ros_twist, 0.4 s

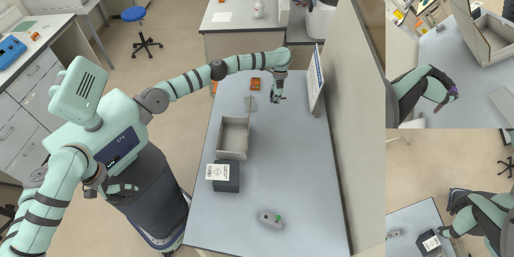R 335 -62 1170, 51 59 -63, -36 -51 -78, 39, tips 12 13 104, 18 65 105, 3 65 105. L 354 693 932, -28 6 -96, -72 65 25, 11, tips 12 -28 104, 17 -51 105, 3 -52 105. Base. Camera 702 -62 1762, -51 36 -78, 72 67 -16

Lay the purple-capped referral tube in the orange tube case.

right_twist: {linear: {x: 0.001, y: 0.000, z: 0.000}, angular: {x: 0.00, y: 0.00, z: 0.00}}
right_gripper: {position: 0.040}
right_thumb: {thumb_x: 0.000, thumb_y: 0.000, thumb_z: 0.000}
right_index: {index_x: 0.000, index_y: 0.000, index_z: 0.000}
right_middle: {middle_x: 0.000, middle_y: 0.000, middle_z: 0.000}
left_twist: {linear: {x: -0.110, y: 0.087, z: -0.051}, angular: {x: 0.00, y: -0.01, z: 0.73}}
left_gripper: {position: 0.000}
left_thumb: {thumb_x: 0.000, thumb_y: 0.000, thumb_z: 0.000}
left_index: {index_x: 0.000, index_y: 0.000, index_z: 0.000}
left_middle: {middle_x: 0.000, middle_y: 0.000, middle_z: 0.000}
cmd_vel: {linear: {x: 0.000, y: 0.000}, angular: {z: 0.000}}
